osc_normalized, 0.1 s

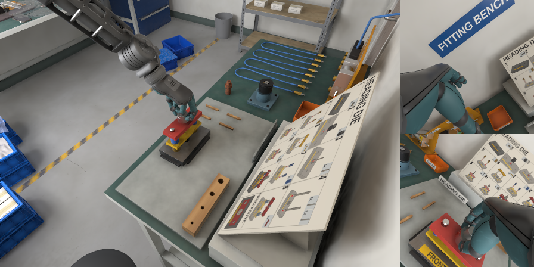R 209 -392 157, 0 0 -100, 98 21 0, 25, tips 15 28 124, 24 66 125, 6 69 125, -10 43 55. L 456 -57 496, 0 0 -100, -100 0 0, 96, tips 15 12 123, 21 -106 124, 4 -106 125, -13 -107 122. Camera 571 -803 658, -39 55 -74, 83 56 -3

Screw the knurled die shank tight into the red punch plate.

[0.004, 0.001, 0.001, 0.005, 0.000, -0.264, 0.79, 0.000, 0.000, 0.000, 0.000, 0.000, 0.000, 0.000, 0.000, 0.000, 0.000, 0.000, 0.000, 0.000, 0.000, 0.000, 0.000, 0.000, 0.000, -1.00, 0.000, 0.000, 0.000, 0.000, 0.000, 0.000, 0.000, 0.000, 0.000, 0.000, 0.000, 0.000]
